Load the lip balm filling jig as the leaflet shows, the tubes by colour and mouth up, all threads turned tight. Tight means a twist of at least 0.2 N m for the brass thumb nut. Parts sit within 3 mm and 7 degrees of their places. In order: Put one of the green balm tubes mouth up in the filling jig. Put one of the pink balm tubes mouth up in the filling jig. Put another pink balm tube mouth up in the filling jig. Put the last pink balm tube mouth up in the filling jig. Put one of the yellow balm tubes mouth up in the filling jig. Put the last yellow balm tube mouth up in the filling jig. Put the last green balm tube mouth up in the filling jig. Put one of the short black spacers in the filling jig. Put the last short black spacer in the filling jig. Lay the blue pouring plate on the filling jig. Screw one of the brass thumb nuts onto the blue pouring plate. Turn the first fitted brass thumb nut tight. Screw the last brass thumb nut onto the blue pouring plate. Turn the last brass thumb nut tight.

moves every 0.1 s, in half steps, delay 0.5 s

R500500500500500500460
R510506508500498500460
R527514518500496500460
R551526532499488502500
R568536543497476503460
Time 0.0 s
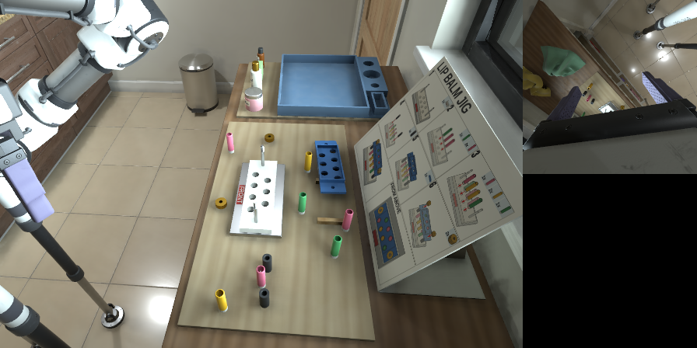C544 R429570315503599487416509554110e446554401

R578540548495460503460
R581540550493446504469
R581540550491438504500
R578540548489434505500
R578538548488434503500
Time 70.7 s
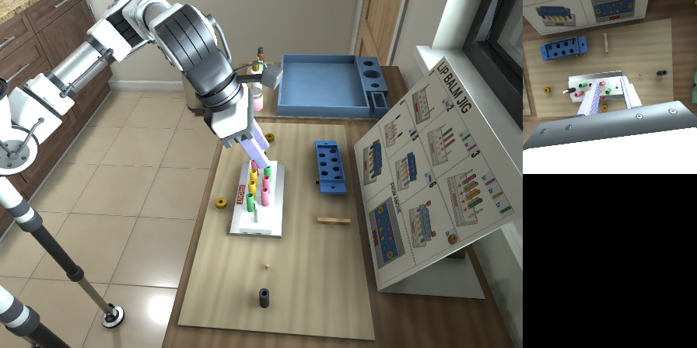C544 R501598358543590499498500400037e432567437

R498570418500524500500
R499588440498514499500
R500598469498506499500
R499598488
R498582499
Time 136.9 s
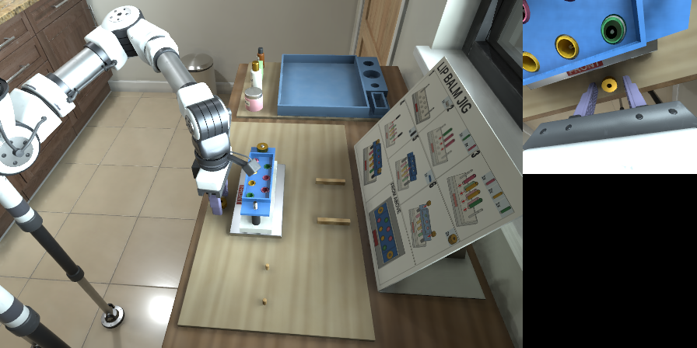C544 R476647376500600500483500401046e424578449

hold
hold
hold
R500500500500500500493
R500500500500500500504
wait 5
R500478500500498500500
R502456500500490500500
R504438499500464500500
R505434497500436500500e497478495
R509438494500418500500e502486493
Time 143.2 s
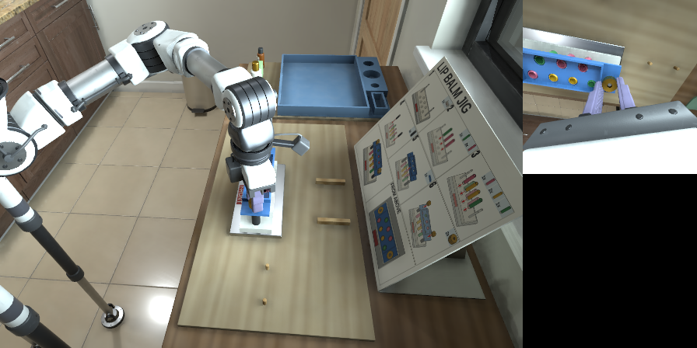C544 R496627359500600501521501402025e443580431

R501502498498612500500
R501502498498612500500
R501502498500612500500
R501502496500612500500e500500500
R501502496498612500500e496488501
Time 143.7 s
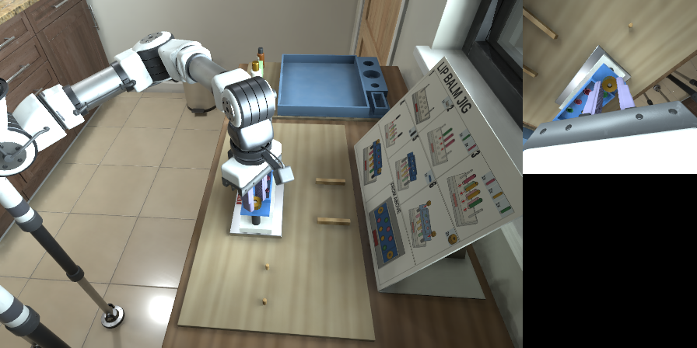C544 R496628359500600501429501430025e444586432

R501502496498610500500
R501502498498610500500
R501502498500612500500e504512499
R500502498500612500500e498490500
R499502496500612500500
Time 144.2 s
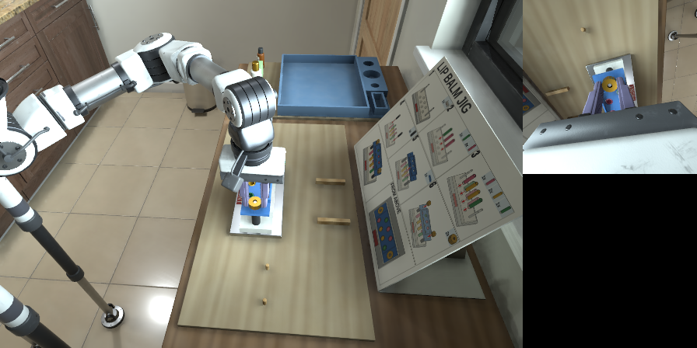C544 R496628359500600501403500523025e444586432

R499502496498612500500
R499502496498612500500
R500502498500606500510
R500502498500580500508
R500502498498544500500
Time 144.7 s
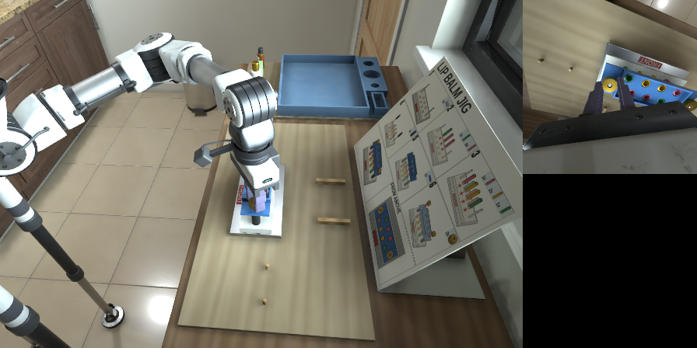C544 R496628359500600500466500594025e444585432

R500502498498496500500
R500500500500454500500
R500500500502420500500
R500500500500400500500
R500500500500392500500
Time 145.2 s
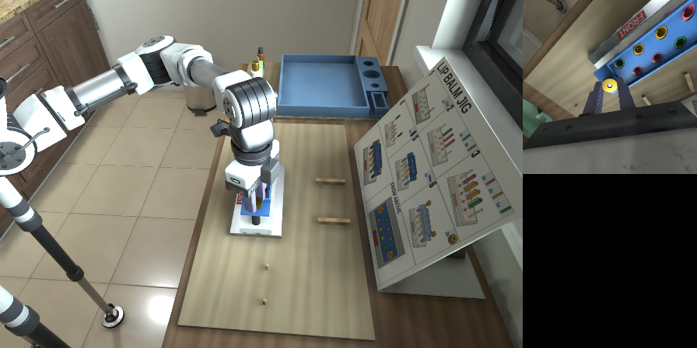C544 R496628359500600500555500584025e445588432

R500500500500390500500
R500500500500390500500
R500500500500390500500
R500500500500390500500
R500500500500390500500
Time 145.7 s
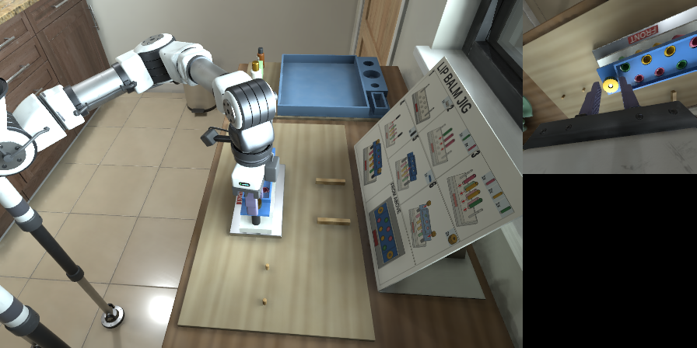C544 R496628359500600500513500599033e444586432

R500500500500390500500
R500500502500390500500
R500500502500390500500
R500500500500390500500
R500500500500390500500
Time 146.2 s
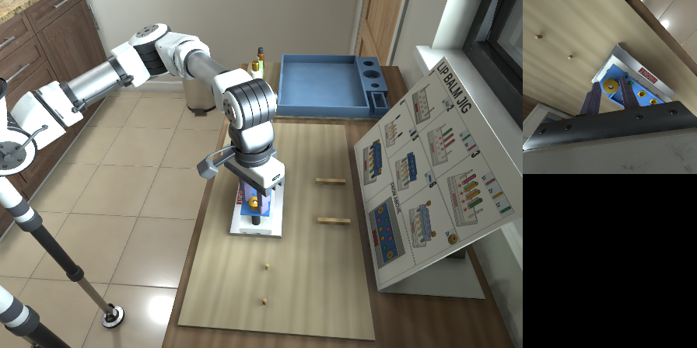C544 R496628359500600500424500565033e443581432

R500500500500390500500
R500498500500390500500e496490499
R500500500500390500500e498498500
R500500500500390500500e498498500
R500500500502390500500e502508501
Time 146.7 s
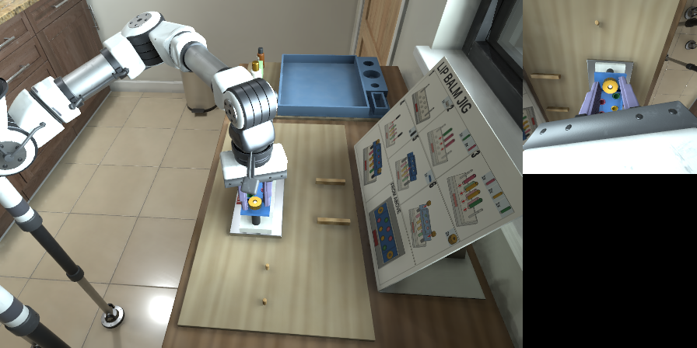C544 R496628359500600500404500471033e441574431

R500500498502390500500
R501500498500390500500e500500500
R500500500500390500500e500504502
R500500502500390500500
R500500502502392500500e498498500
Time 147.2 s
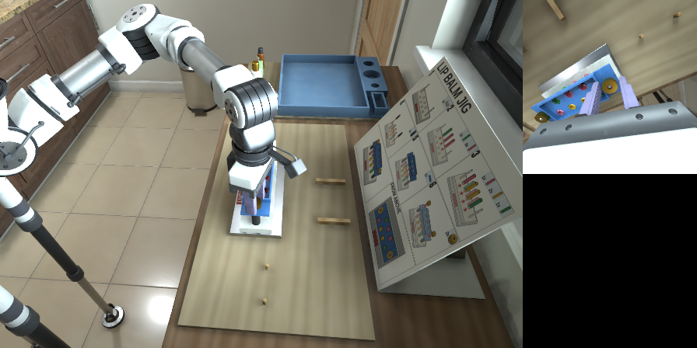C544 R496628359500600500473500404033e440571430

R500498500502392500500e502504500
R500500498500390500500
R500500500500394500487
R500500500500420500500
R500500500500452500500
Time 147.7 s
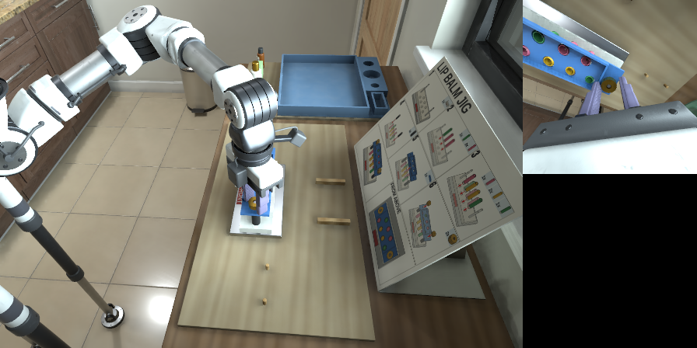C544 R496628359500600500566500425033e440571430

R500500500500478500500
hold
R500500500500500500493
R500500500500500500504
hold
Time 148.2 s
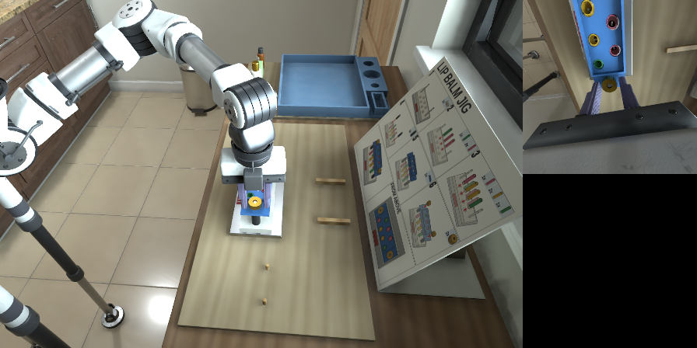C544 R496628359500600500600500506026e439568430

hold
R500500500500528500500
R500500500500556500500
R500500500500582500500e508530508
R500500500500600500500
R502500500500608500500
R502500500498610500500
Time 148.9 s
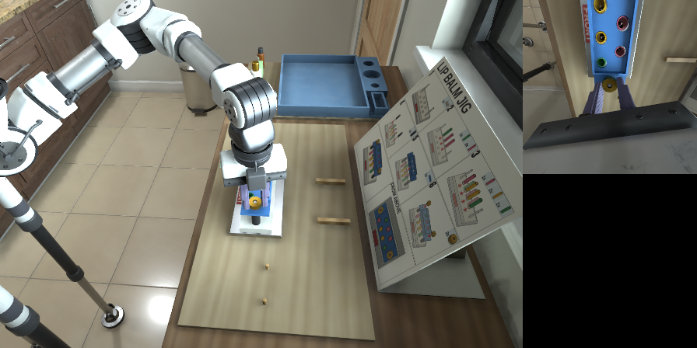C544 R496628359500600500599500516025e439567429

R502500500498610500500
R502500500500610498500
R502500500500610498500
R504500499498610499500
R503500497498610500500e508530500
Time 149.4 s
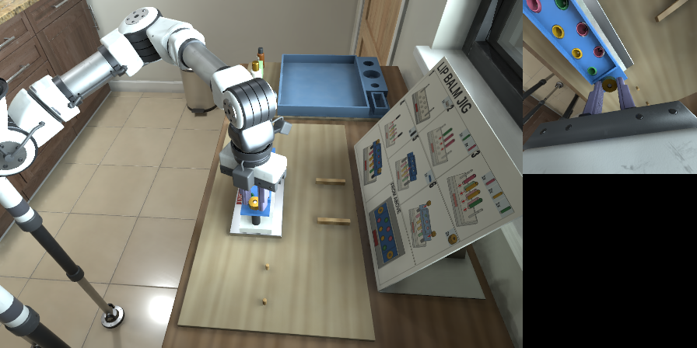C544 R496628359500600500583500445025e441573431

R503500497500608500500
R503500497498608499500
R501500498498610499500
R501500498498610499500
R501500498500610500500
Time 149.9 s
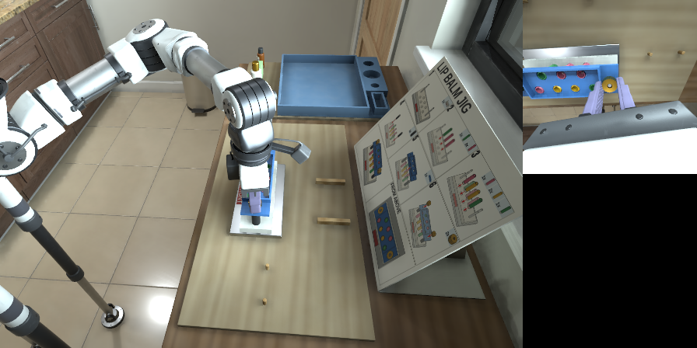C544 R496628359500600500499500400025e443580432

R501500498500610500500e501496498
R501500498498610500500e498490500
R501500498498610500500
R501500498498610500500
R501500498500610500500e501500498
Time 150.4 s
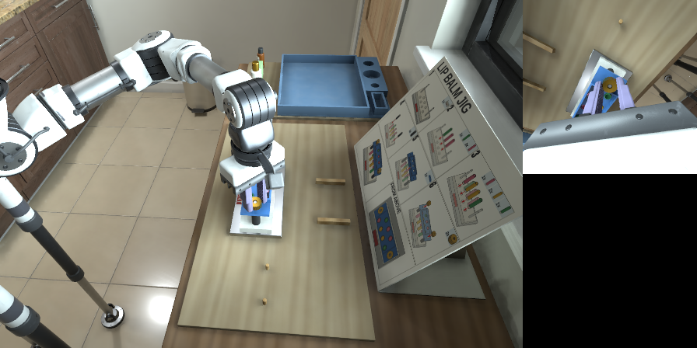C544 R496628359500600500416500446025e444585432

R501500498500610500500e498486499
R501500498500610500500
R501500498498610500500
R501500498498610500500
R501500498500610500500e498492500
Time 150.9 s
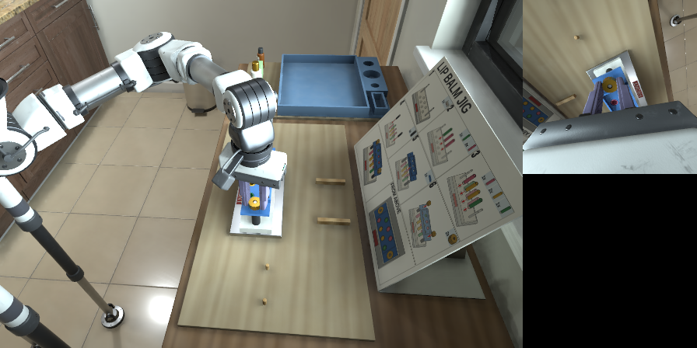C544 R496628359500600500409500542024e444586432

R501500498500610498500e496484501
R501500498498604499510
R501500498498578500508
R501500498500544500500
R501500498500496500500
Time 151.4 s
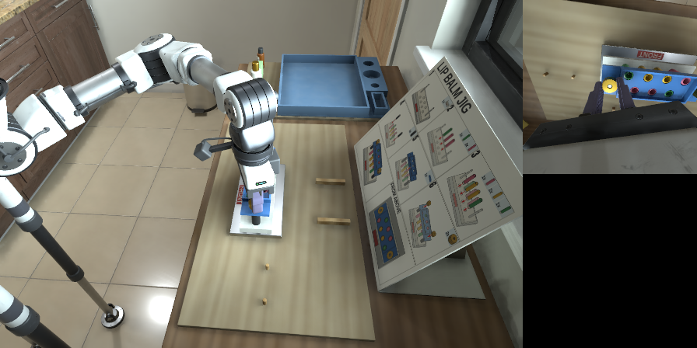C544 R496628359500600500486500599024e444587432

R501500498500454498500
R500500500500420500500
R498500500500400500500
R500500500500392500500
R500500500500390500500
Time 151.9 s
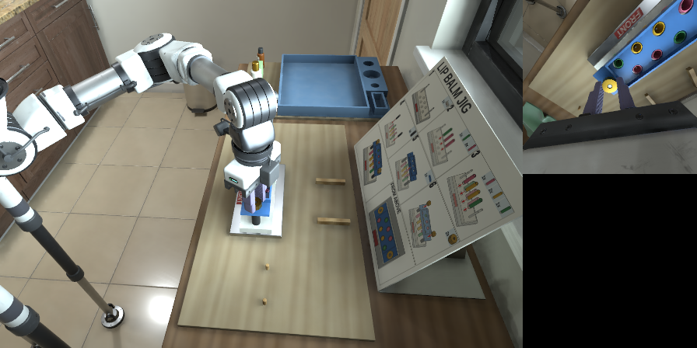C544 R496628359500600500558500581025e444586432

R500500500500390500500
R500500500500390500500
R500500500500390500500
R500500500500390500500
R500500500500390500500
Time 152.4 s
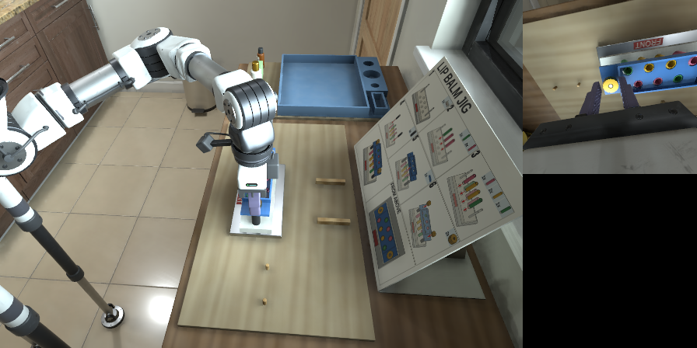C544 R496628359500600500493500600032e443583432

R500500500500390500500
R500500500500390500500
R500498500500390500500
R500498500500390500500e498496500
R500500500500390500500
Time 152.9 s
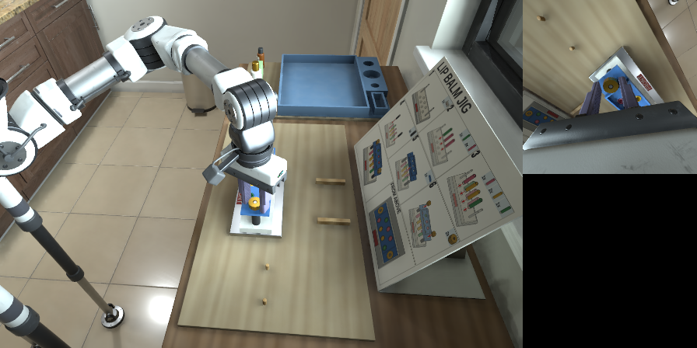C544 R496628359500600500412500548032e442577431

R500502500500390500500e500504502
R500500500500390500500e500506502
R500500500500392500500
R500500500502390500500e500498498
R500498500502390500500e502504500
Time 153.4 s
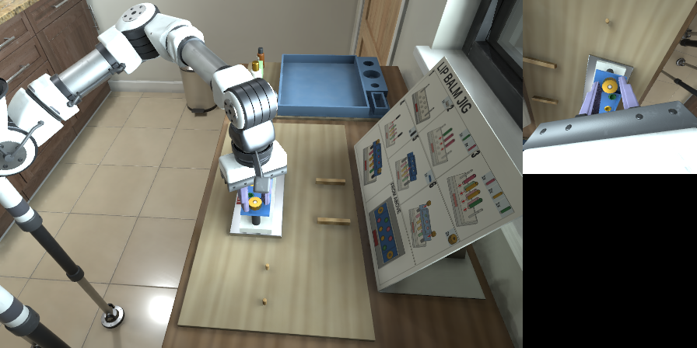C544 R496628359500600500412500452032e440571430

R500500500500390500500
R500500500500390500500e500502502
R500500500500390500500e500504502
R500500500500390500500e500500500
R500500500500390500500e502504500
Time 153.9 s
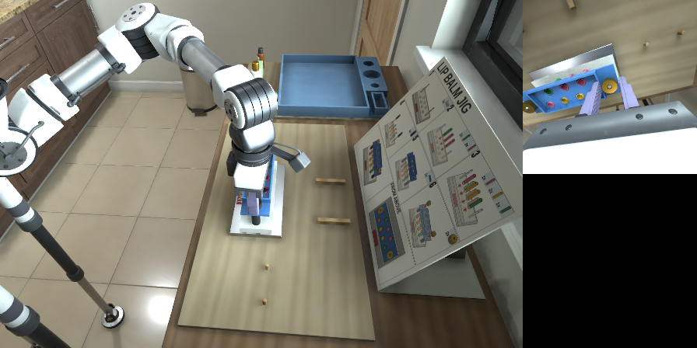C544 R496628359500600500493500400032e440571430

R500498500500390500500
R500500500500396500488e497486497
R500500500500422500500
R500500500500452502500
R500500500500478502500
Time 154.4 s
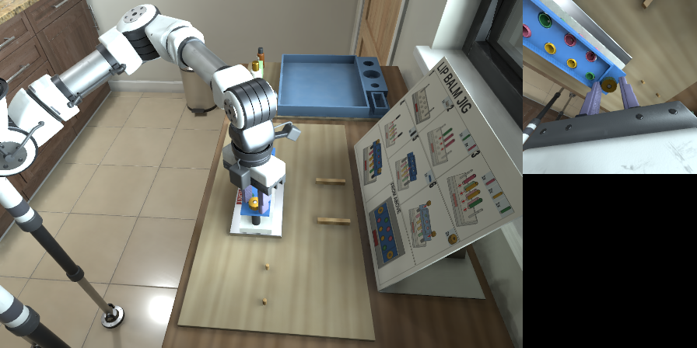C544 R496628359500600500580500440032e440571431

R500500500500492500500
hold
R500500500500500500493
R500500500500500500504
hold
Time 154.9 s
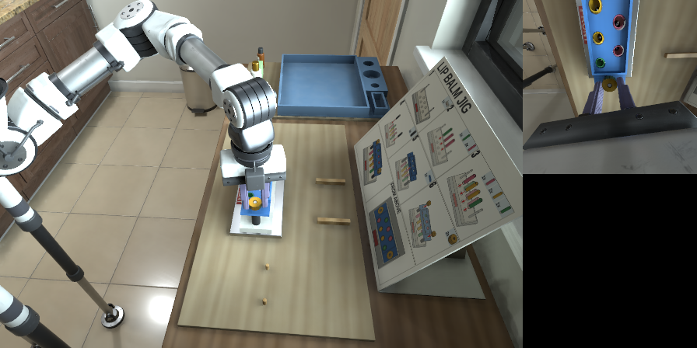C544 R496628359500600500599500514025e440569430

hold
R500500500500528500500
R500500500500558500500
R500500500500584500500
R500500500500600500500
R500500500500608500500
R502500500500610498500
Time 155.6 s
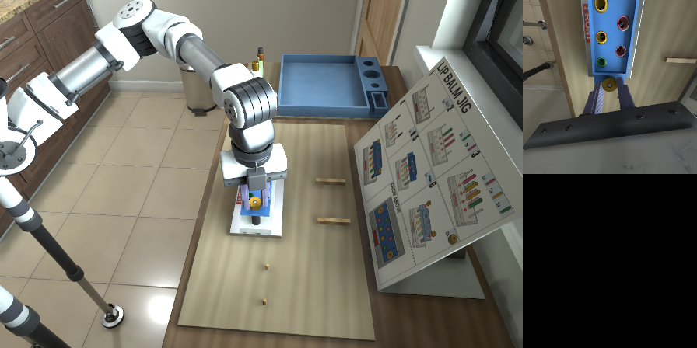C544 R496628359500600500598500517025e440569430

R502500500498610499500e507532504
R502500500498610500500
R502500500500610500500
R502500500500610498500
R501500498498610499500
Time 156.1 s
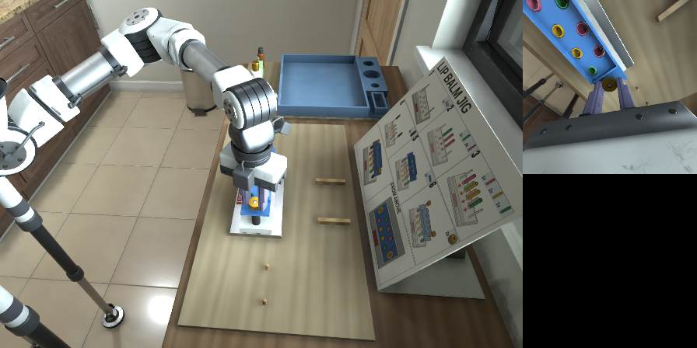C544 R496628359500600500584500445025e441574431

R501500498498610500500
R501500498498610500500
R501500498498610500500e506526500
R501500498498610499500
R501500498498610500500e502506500
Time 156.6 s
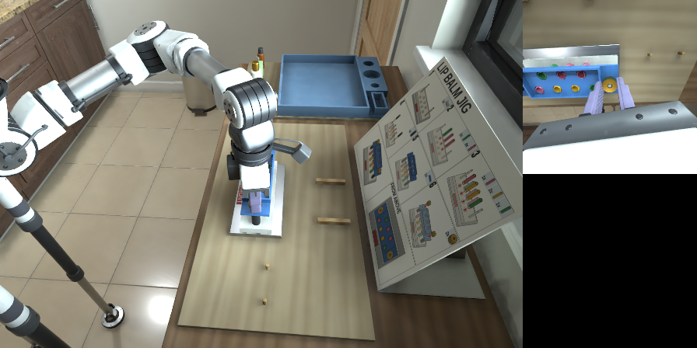C544 R496628359500600501499501400025e443580432

R501500498498610500500e496486501
R501500498498610500500
R501500498498610500500
R501500496500610500500
R501500498500610500500e498492500
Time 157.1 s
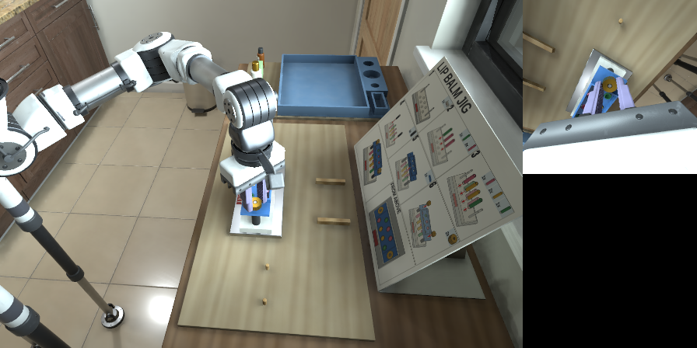C544 R496628359500600500416500446024e444586432

R501500498498612500500
R500500498498612500500
R500500498498610500500
R500500498498610500500e498494500
R500500498498610500500e494480501
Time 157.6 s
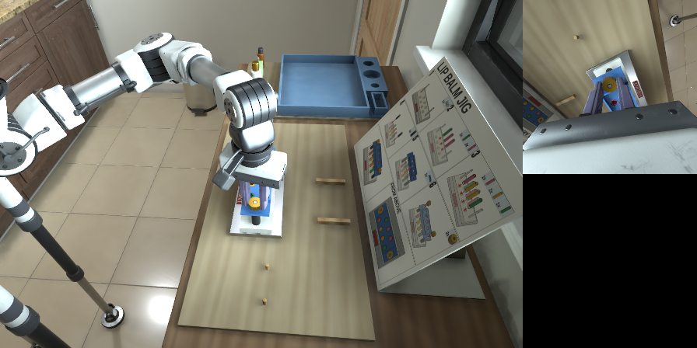C544 R496628359500600501409500542024e444586432

R500500498500610498500
R500500498500606498510
R500500498500580500508
R500500498500544500500
R500500498500496500500
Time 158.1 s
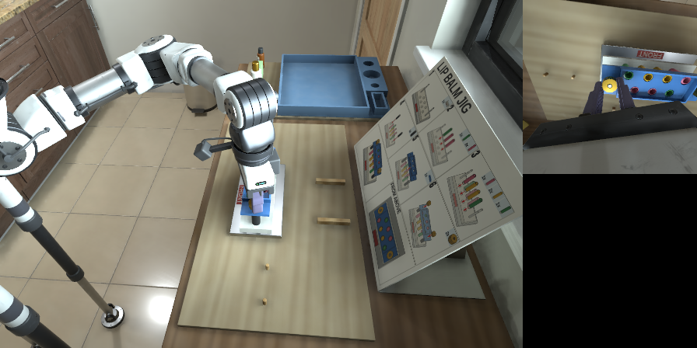C544 R496628359500600500487500599024e444586432

R500500500500454500500
R500500500500420500500
R500500500500400500500
R500500500500390500500
R500500502500390500500
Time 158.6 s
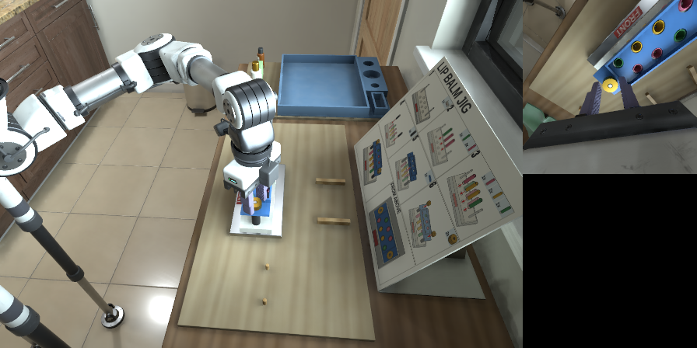C544 R496628359500600500559500580034e444586432

R500500502500390500500
R500500500500390500500
R500498500500390500500
R500498500500390500500
R500500500500390500500
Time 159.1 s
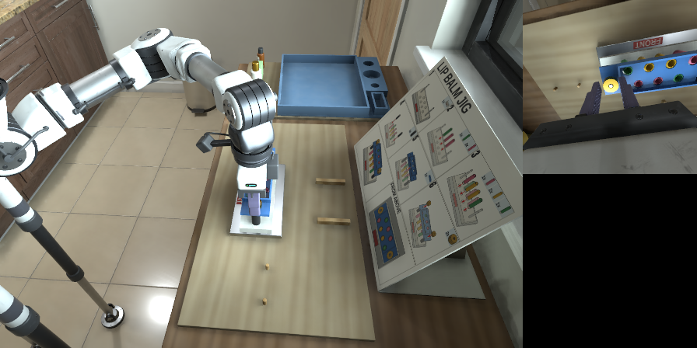C544 R496628359500600500493500600032e444583432

R500500500500390500500
R500500500500390500500
R500500500500390500500
R500500500500390498500e496488499
R500500500500390500500e499502502
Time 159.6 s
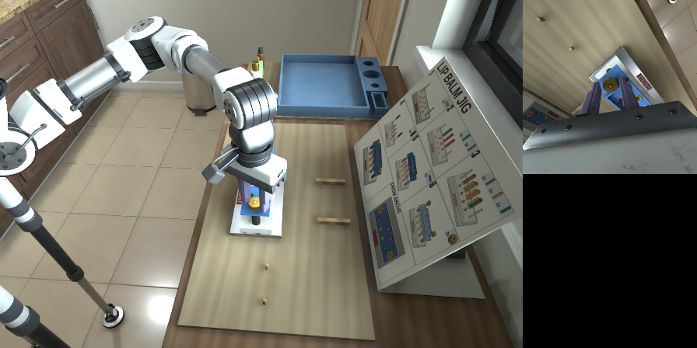C544 R496628359500600500413500548032e442577431

R500500500500390500500
R500500500500390500500e502506501
R500498500500390500500e502506501
R500500500500392500500
R500500500502392500500e500500500
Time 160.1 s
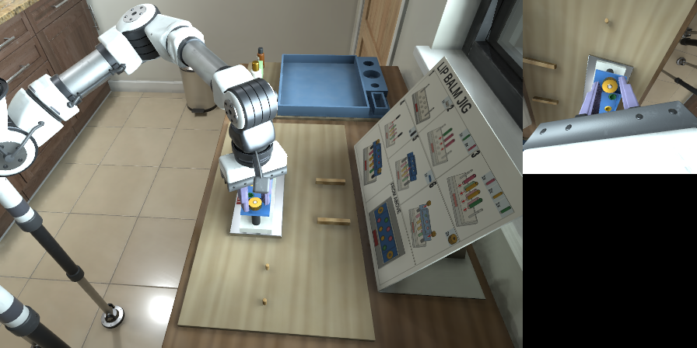C544 R496628359500600500412500452032e440571430

R500498500502390500500
R500500500500390500500e500500500
R500500500500390500500e502508501
R500500500500390500500
R500500500500390500500e502504500
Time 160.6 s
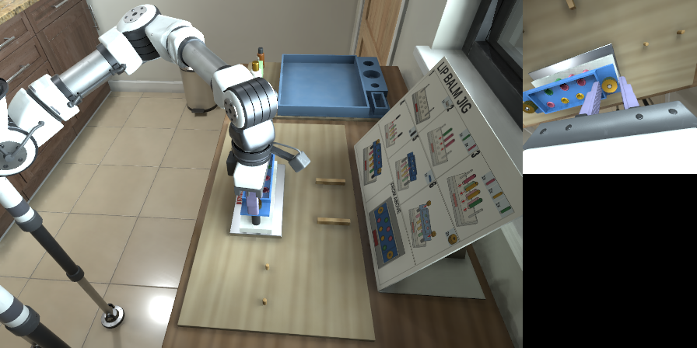C544 R496628359500600500492500400032e440571431

R500500500500390500500e502508501
R500500500500396500488
R500500500500420500500
R500500500500450500500
R500500500500478500500
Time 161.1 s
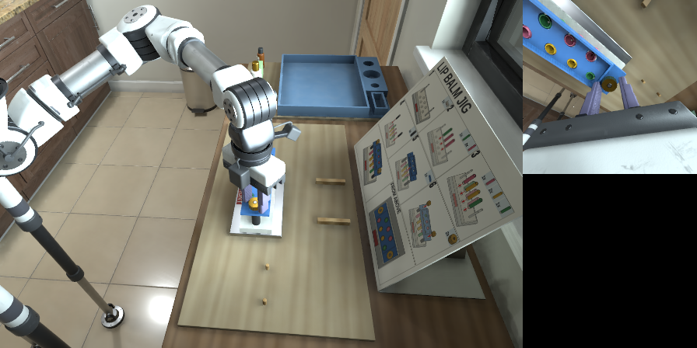C544 R496628359500600500579500439032e440571431

R500500500
hold
hold
R500500500500500500493
R500500500500500500504
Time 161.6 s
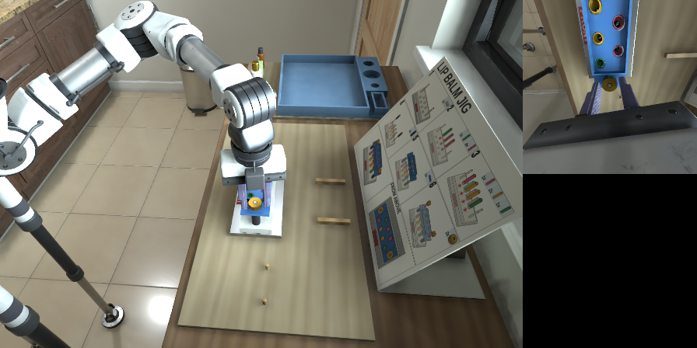C544 R496628359500600500599500513030e440570430

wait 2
R500500500500526500500
R500500500500556500500
R500500500500584500500
R500500500500600500500e509532504
R500500500500608500500
R502500500500610500500
R502500500500610500500
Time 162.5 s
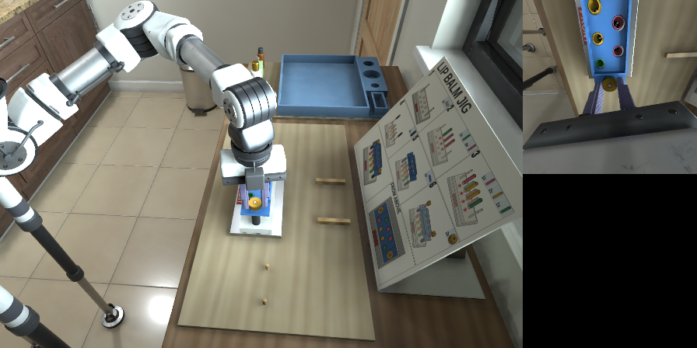C544 R496628359500600500600500503025e440570430

R501500498500610500500
R501500498500610500500
R501500498498610500500
R501500498498610500500e507528502
R501500498498610499500
